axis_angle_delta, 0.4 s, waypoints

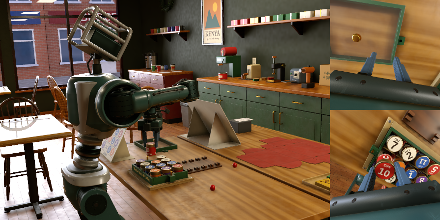R 299 113 137, -1 1 -100, 71 -70 -1, 46. L 470 428 93, -1 -1 -100, -8 -100 1, 42. Base. Camera -385 -1510 621, 42 89 -18, 90 -44 -4

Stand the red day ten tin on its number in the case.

right position: 0.0 0.0 -0.4; rotation: 0.47 -0.26 0.84 0.4; gripper: 4.2
left position: 2.0 7.6 -0.6; rotation: 0.05 -0.03 1.00 5.9
base: -0.1 0.0 0.0
